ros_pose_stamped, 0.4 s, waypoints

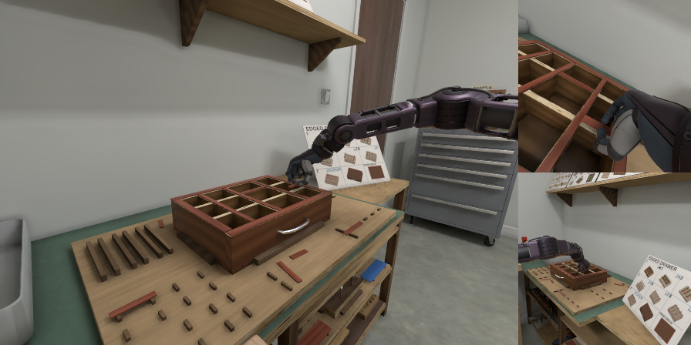R 588 143 114, -10 28 -95, 95 32 0, 3, tips 14 26 91, 16 46 92, 6 38 53, -8 35 47, -18 35 42. Base. Camera 17 510 322, 89 -39 -25, -40 -92 0
pose: {position: {x: 0.5879, y: 0.1432, z: 0.1135}, orientation: {x: -0.575, y: -0.804, z: -0.089, w: 0.123}}
gripper: {position: 0.0033}
thumb: {thumb_x: 0.0143, thumb_y: 0.0257, thumb_z: 0.0910}
index: {index_x: 0.0155, index_y: 0.0457, index_z: 0.0921}
middle: {middle_x: 0.0055, middle_y: 0.0375, middle_z: 0.0526}
ring: {ring_x: -0.0080, ring_y: 0.0351, ring_z: 0.0469}
little: {little_x: -0.0183, little_y: 0.0350, little_z: 0.0425}
base: {forward: 0.0000, left: 0.0000, turn_left: 0.000}

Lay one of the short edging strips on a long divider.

pose: {position: {x: 0.5883, y: 0.1443, z: 0.1096}, orientation: {x: -0.577, y: -0.800, z: -0.098, w: 0.134}}
gripper: {position: 0.0000}
thumb: {thumb_x: 0.0154, thumb_y: 0.0316, thumb_z: 0.0877}
index: {index_x: 0.0166, index_y: 0.0400, index_z: 0.0895}
middle: {middle_x: 0.0055, middle_y: 0.0376, middle_z: 0.0525}
ring: {ring_x: -0.0081, ring_y: 0.0344, ring_z: 0.0476}
little: {little_x: -0.0180, little_y: 0.0351, little_z: 0.0425}
base: {forward: 0.0001, left: 0.0000, turn_left: 0.000}
